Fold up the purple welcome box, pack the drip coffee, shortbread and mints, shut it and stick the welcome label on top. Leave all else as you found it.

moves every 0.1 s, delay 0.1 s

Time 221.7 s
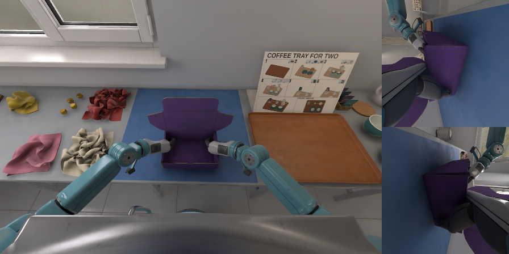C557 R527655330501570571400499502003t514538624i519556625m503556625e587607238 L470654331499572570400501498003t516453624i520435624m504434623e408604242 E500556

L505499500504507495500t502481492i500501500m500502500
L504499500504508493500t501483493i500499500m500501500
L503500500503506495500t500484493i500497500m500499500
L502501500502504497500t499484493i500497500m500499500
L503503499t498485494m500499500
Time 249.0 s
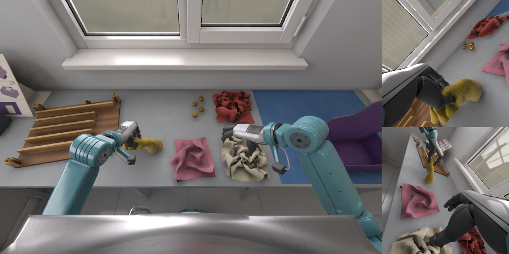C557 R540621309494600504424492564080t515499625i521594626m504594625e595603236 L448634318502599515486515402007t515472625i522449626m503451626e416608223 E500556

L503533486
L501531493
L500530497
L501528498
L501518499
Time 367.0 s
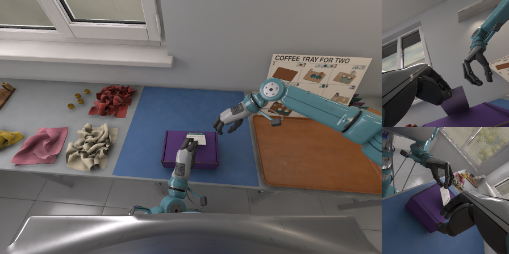C557 R533627328496600500400496491020t515529624i521564625m504564625e606569282 L504628313538539584514587454000t515458623i519449625m504446624e431611223 E500556

R488511496501496497500 L500520493
R492507497 L500513496
R497502499500499499500 L500504499499500500500
L500500500
hold
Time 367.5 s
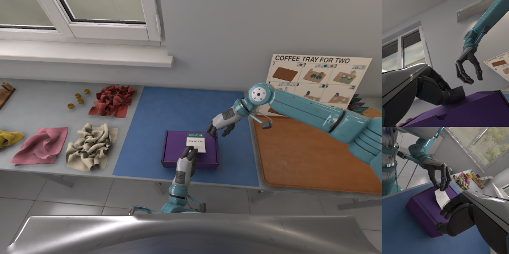C557 R529632327500600500401500486020t515529624i521564625m504564625e601570284 L504635310538539584514587453000t515458623i519449625m504446624e432611223 E500556

R499500499
R490501497 L499496499
R480503494 L498493498500501500500
R472504493 L498496497
R468504493 L498501497500501500500
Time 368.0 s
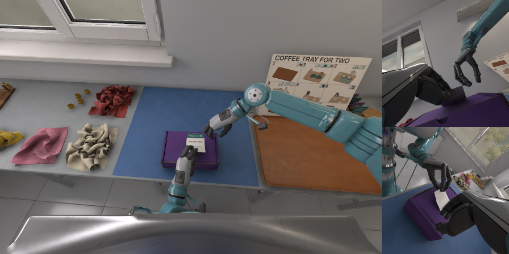C557 R525632326500600500401500486020t515529624i521564625m504564625e599571285 L504634309538540584513587453000t515458623i519449625m504446624e431611222 E500556

R467505494e480504510 L499505497
R468506495e479504510 L500508498499500500500
R472509496e480506507 L500508500496500500500
R478511497 L500505501494500500500
R488513499 L500503501494500500500
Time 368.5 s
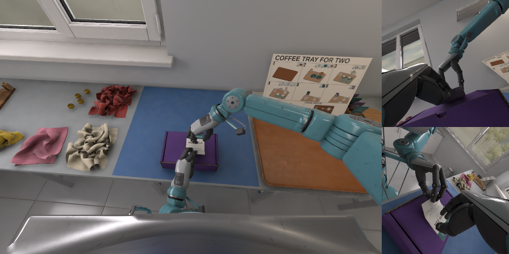C557 R508635323500600500401500486020t515529624i521564625m504564625e589574289 L503636308539542582513586450000t515458623i519449625m504446624e431611222 E500556

R497513499 L500502501495500500500
R500509500
R500506500 L501500500499500500500
hold
Lt505485494
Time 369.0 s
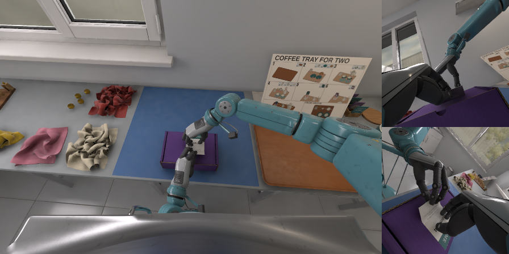C557 R505640323500600500401500486021t516528624i521564625m504564625e585577290 L503637309539548579513582444000t515458623i519449625m504446624e431611220 E500556

Rt499501500 L500500500t505481492i500519490m500506497
Lt505483493i500518491m500505497
Lt504486495i500514494m500504498
Rm500501500 Lt501495498i499505498m500501499
Rt498502500 Lt500501500i499499500m500499500
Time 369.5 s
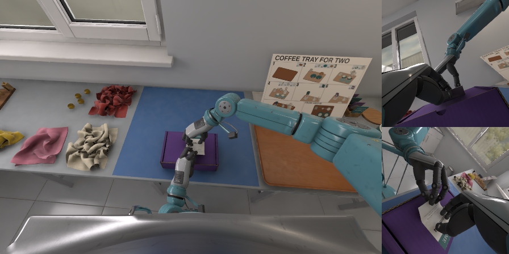C557 R505639323501600500401501486021t516528624i521564625m504564625e585576290 L503637308539548579513582444000t515458623i520449625m504446624e431611220 E500556

Lt500501500i499499500m500499500
Lt500502500i500498500m500498500
Lt501503500i500498500m500497500
Lt501507500i500492500m500494500
Lt501510501i501491500m500494501
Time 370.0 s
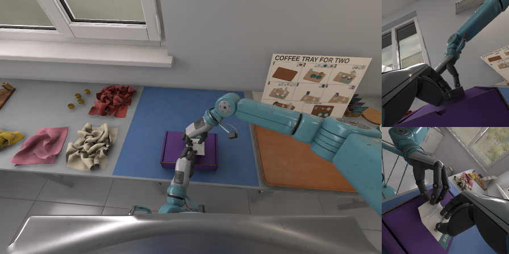C557 R505639323501600500401501486021t515529625i521564625m504565625e585576290 L503637308539548579513582444003t514462623i519445625m504442624e431611220 E500556

Lt501511501i501492500m500495501
Lt502510502
L501500501t503508501i501498500
L501499501t503507501
L501498500t503506501
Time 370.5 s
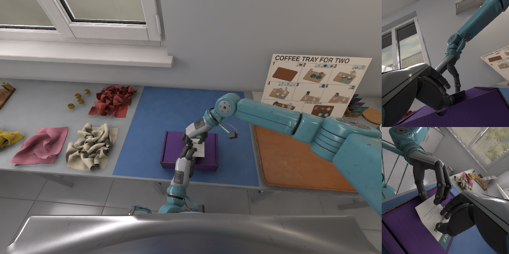C557 R505640323501600500401501486021t515529625i521564625m504565625e585576290 L503637309539547579513582444018t514471624i521437625m504437625e431611220 E500556

Rt498502499 L501498499
L501498498t504504501
L500498494t504502501e497499498
Rt498503500m500500501 L500498490t504500501e496498496
Rt498502500 L500499487e496498493
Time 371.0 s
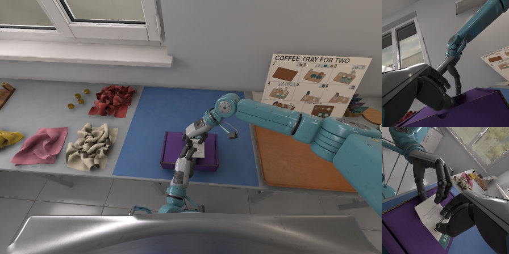C557 R505640322501600500401501486020t515529624i521564625m504565625e585577290 L503636307538548579513582444024t514476625i521437625m504437625e430610219 E500556

Rt500504499i499497499m500499500 L498499485t504497500e494498490
Rt500508498i499494498m500498499 L484495478t504496499e481494483
Rt499505499 L468491472t504496499e466487477
Rt499501500i500498500 L455489479t500496499e457483481
Ri500501501m500500501 L450487494t498497499e455482490
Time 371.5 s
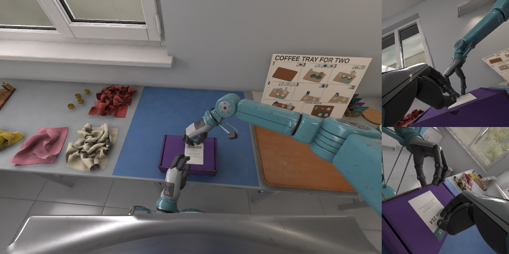C557 R505640323500600500401500486008t517537622i521558623m504562624e585577290 L491633297539548579513582444019t518472625i521437625m504437625e417606211 E500556

Rt499497501i500503501m500501501 L449486501500500500500t497498500e455480496
Rt499497501 L451487502
Rt498496501i500504501 L456488502
Rt498495501m500502501 L464490503
L480494502
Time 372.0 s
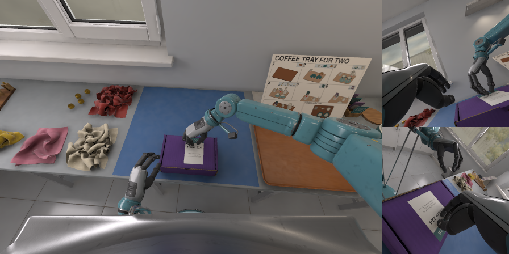C557 R505640323500600500401500486009t517536623i521560624m504561624e585577290 L467626297539548579512582444018t515470625i521437625m504437625e396594210 E500556

L493498501
Ri501504501
Rt498495501m500503501
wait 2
R505503504500502500500i500503501
R506501506500503500500
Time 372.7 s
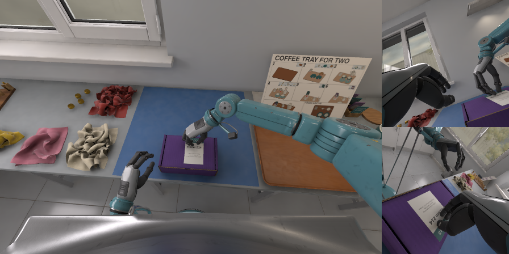C557 R505640323500600500401500487012t517535622i521561624m505562624e586577289 L465625297539548579513582444018t515470625i521437625m504437625e395593210 E500556

R497501506t499498501i500501501m500500501
R486501504500501500500t500501500i500498500
R487501502t500503500
Rt500502500i500499500
Rt499500500i500501500
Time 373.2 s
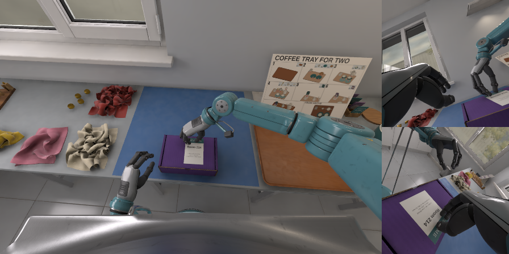C557 R502639324500600500401500489014t516533623i521561625m505562625e583577290 L465626297539548579513582444018t515470625i521437625m504437625e395593210 E500556

Rt499499500
R500502499t499498500i500502500m500501500
R500502490
R500502480t500498501
R499502472
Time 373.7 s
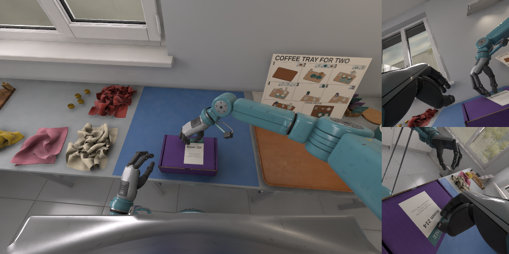C557 R501640323500600500401500489016t514532623i521563625m505563625e583577290 L465626297539548579513582444018t515470625i521437625m504437625e395593210 E500556

R498502468t501498501
R498502466t500498501i500501501m500502501
R501503467e512502493
R510503478t501498500i500501500
R518502490t502498500
